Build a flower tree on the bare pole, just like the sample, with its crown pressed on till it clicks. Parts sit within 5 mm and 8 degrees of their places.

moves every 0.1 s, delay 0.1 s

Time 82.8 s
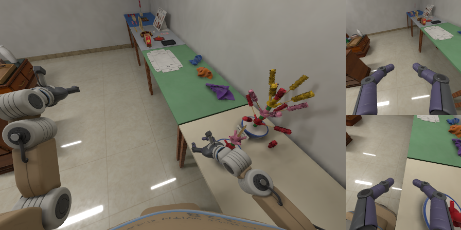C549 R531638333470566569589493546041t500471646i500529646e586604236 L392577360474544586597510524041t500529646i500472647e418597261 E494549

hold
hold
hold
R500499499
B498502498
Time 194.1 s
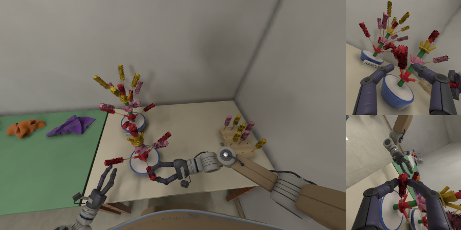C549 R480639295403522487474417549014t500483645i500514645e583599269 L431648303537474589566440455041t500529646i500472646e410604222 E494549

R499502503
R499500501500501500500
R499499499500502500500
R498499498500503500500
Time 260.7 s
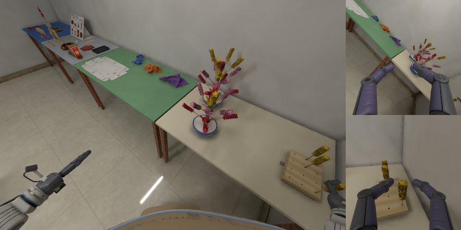C549 R665636280579524557559500419041t500471646i500529647e593588199 L413618308545516588568430478041t500529646i500471647e398591195 E494549

R505509504500501500500t500506499i500490498
R508515506t500502500i500496499
R510517507499501500500i500501500
R510517507t500504501i500497501
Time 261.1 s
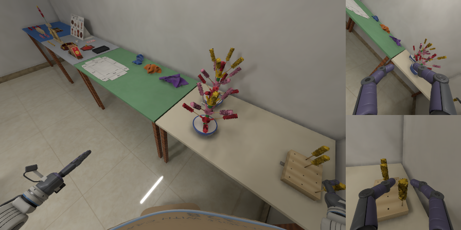C549 R667640282579524556558500419031t500475645i500522646e593590202 L413618308545516588568430479041t500529646i500471647e398591195 E494549

R508514506i500497501
R505510504t500505500
Rt500506500i500495500
Rt500506500i500495500
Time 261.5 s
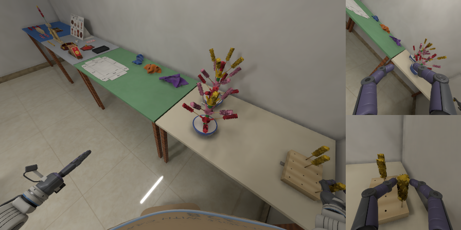C549 R670646284579524556558500418026t500478646i500521647e594594208 L413618308545516588568430479041t500529646i500471647e398591195 E494549

Rt500505500i500495500
Rt500502498i500495498
Rt500505497i500490496
Rt500508496i500486494
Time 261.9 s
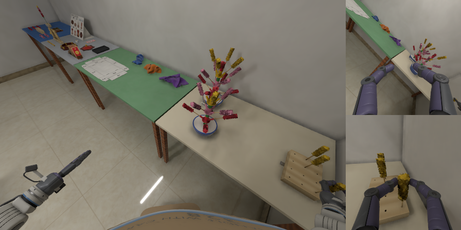C549 R670646284579524556558500418021t500482647i500519647e594594208 L413618308545516588568430479041t500529646i500471647e398591195 E494549

hold
Rt500509497i500488496
hold
hold
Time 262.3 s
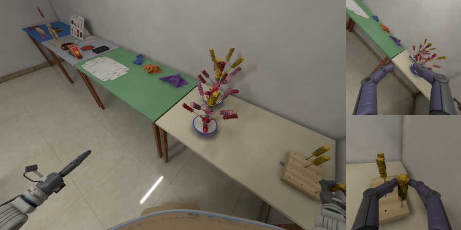C549 R670646284579524556558500418017t500483645i500517646e594594208 L413618308545516588568430479041t500529646i500471647e398591195 E494549

R500499501
hold
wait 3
R499498500
R500489501
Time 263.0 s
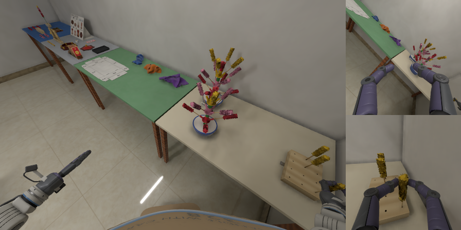C549 R670646284579524556558500418014t500484645i500515646e594594208 L413618308545516588568430479041t500529646i500471647e398591195 E494549

R500479502
R496470506500498499500e508488487
R489467512501496498500e508488488
R479470522501493497500
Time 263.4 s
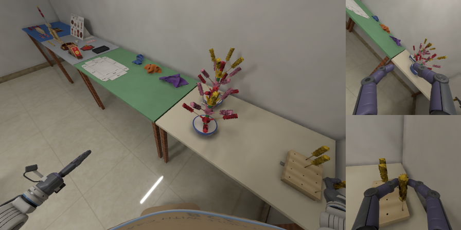C549 R670639285579524556558499419014t500484645i500515646e595591205 L413618308545516588568430479041t500529646i500471647e398591195 E494549

R470474531501491495500
R466477535501489494500
R466478535502489494500
R466478535502488494500
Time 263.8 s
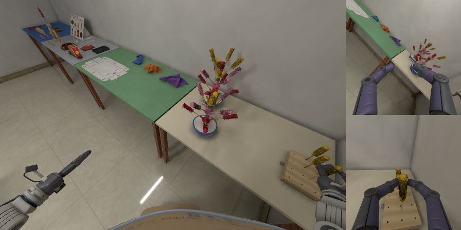C549 R658628297573519566567496426014t500484645i500515646e596590204 L413618308545516588568430479041t500529646i500471647e398591195 E494549

R466479535501488494500
R467479534501489495500e505504510
R465478535502489495500e505505512
R466478535502489494500e505505514
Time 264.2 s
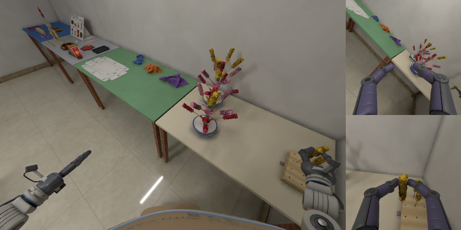C549 R644619313563512577578492438014t500484645i500515646e596592207 L413618308545516588568430479041t500529646i500471647e398591195 E494549

R466479534501489494500
R466479534501488495500
R466478535501488495500
R467478534501489494500
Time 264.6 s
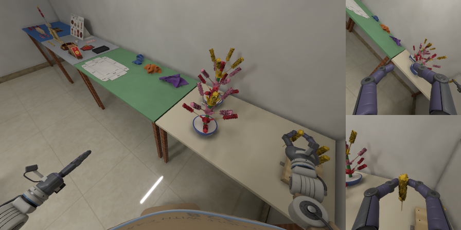C549 R629610328550506586586486451014t500484645i500515646e598594214 L413618308545516588568430479041t500529646i500471647e398591195 E494549

R467479534502489494500
R467478534502488495500
R467479533501488495500
R466479533500489495500
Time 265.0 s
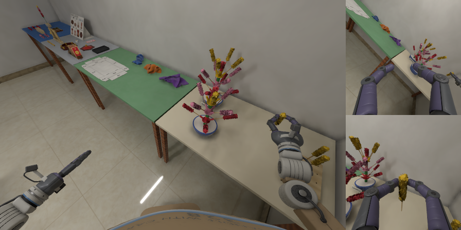C549 R614601343536500593591479465014t500484645i500515646e599597223 L413618308545516588568430479041t500529646i500471647e398591195 E494549

R466478534500489495500
R465479534500489495500e506501533
R464480532499489495500
R463480531498490495500
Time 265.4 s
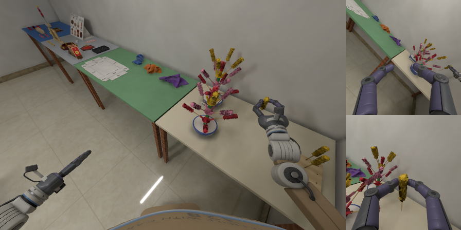C549 R599592358521498598594472480014t500484645i500515646e601599236 L413618308545516588568430479041t500529646i500471647e398591195 E494549

R462481531497490496500
R460482531496490496500
R460483529494490496500
R459484528493491496500
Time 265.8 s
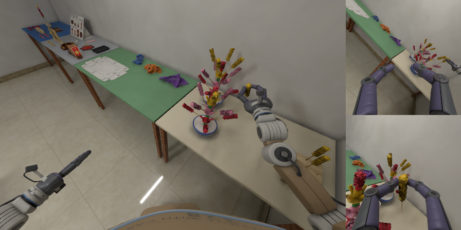C549 R582585372507501600594465494014t500484645i500515646e599599252 L413618308545516588568430479041t500529646i500471647e398591195 E494549

R458485528492492496500
R457486527491492496500
R456487525490492497500e483486543
R455487524489493497500e478483543
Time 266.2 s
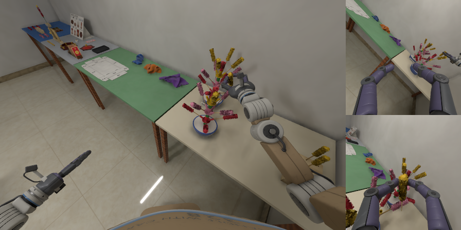C549 R564579385495513599591460510014t500484645i500515646e593596269 L413618308545516588568430479041t500529646i500471647e398591195 E494549

R454488522489495496500e471482542
R452489519488497496500e466479540
R450491515487499496500e463475538
R453495507488502496500e467473532
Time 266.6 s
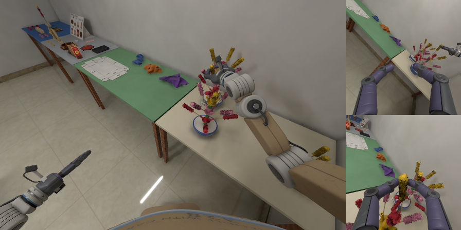C549 R544575395489529595588458523014t500484645i500515646e581588287 L413618308545516588568430479041t500529646i500471647e398591194 E494549

R459500499490505496500
R476506495493505497500
R492511494495504498500
R500508496
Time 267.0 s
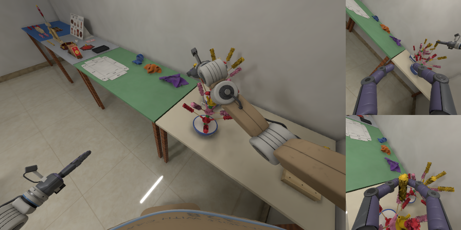C549 R528576396496543590587456525014t500484645i500515646e571579298 L414618308545516588568429479041t500529646i500471647e399591194 E494549

R501502498
hold
hold
hold
hold
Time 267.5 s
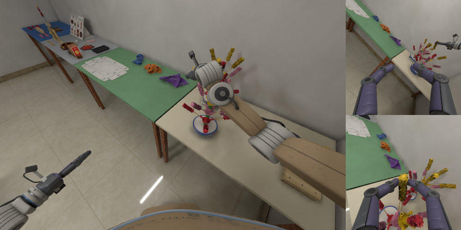C549 R527578396498545589587456524014t500484645i500515646e570578298 L413618308545516588568429479041t500529646i500471647e399591194 E494549

R503498498
hold
hold
hold
R502501497499500499500
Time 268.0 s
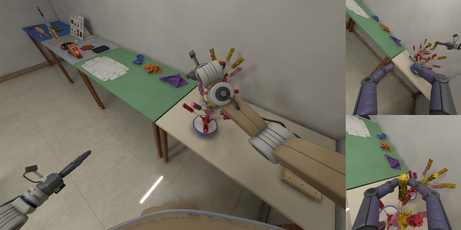C549 R527578396498545589587456524014t500484645i500515646e571578298 L413618308545516588568429479041t500529646i500471647e399591194 E494549

R503503495499500498500
R503504496
R504504498
R505505498
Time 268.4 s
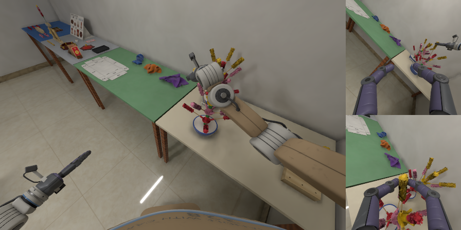C549 R528580395499546589586455525014t500484645i500515646e572579297 L413618308545516588568429479041t500529646i500471647e399591194 E494549

R505505498
R505506497
R506507497
R507508497
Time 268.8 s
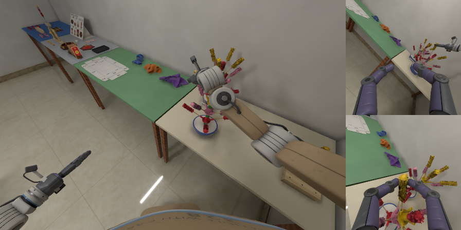C549 R530583394499546589586455525014t500484645i500515646e573580296 L413618308545516588568429479041t500529646i500471647e399591194 E494549

R507509497
R506508498
R505506498
R505504498
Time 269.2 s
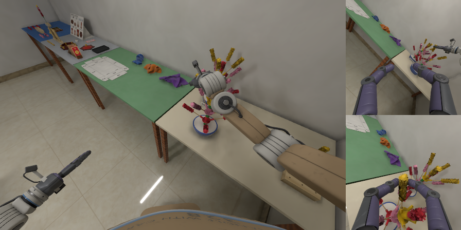C549 R532587393499546589586455525014t500484645i500515646e575582294 L413618308545516588568429479041t500529646i500471647e399591194 E494549

R504502498
hold
hold
R501499499
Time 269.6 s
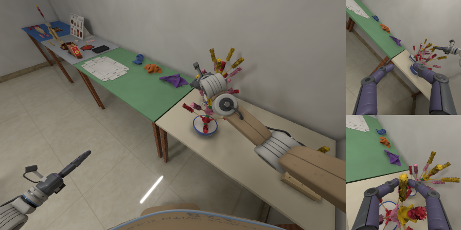C549 R533588393499546589586455525014t500484645i500515646e575583293 L413618308545516588568429479041t500529646i500471647e399591194 E494549

Rt500504499i500493498
Rt500501500i500498500
Rt500498500i500502500
Rt500497500i500504500
Rt500493500i500507500
Rt500489500i500511500
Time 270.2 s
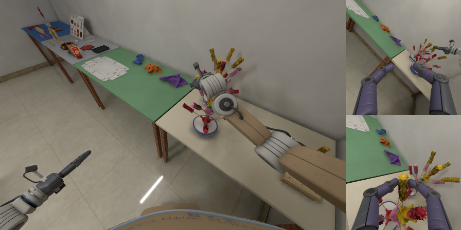C549 R533588393499546589586455525019t500482645i500517646e575583293 L413618308545516588568429479041t500529646i500471647e399591194 E494549

hold
Rt500495500
hold
Rt500499501
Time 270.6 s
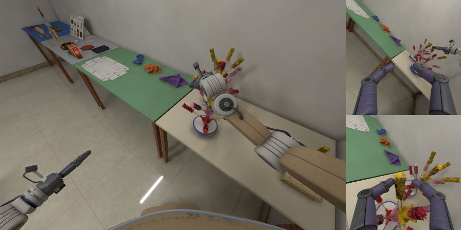C549 R533588393499546589586455525039t500472645i500527646e575583293 L413618308545516588568429479041t500529646i500471647e399591194 E494549

R501497496
R500492489
R503486482500501500500i500500501
R514482478500503501500
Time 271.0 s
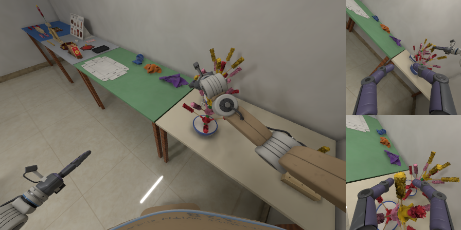C549 R532587391499546589586455525041t500471646i500528646e576583293 L413618308545516588568429479041t500529646i500471647e399591194 E494549

R526482477500505503500
R540485480501507504500
R549489485501508504500
R553491489501509504500
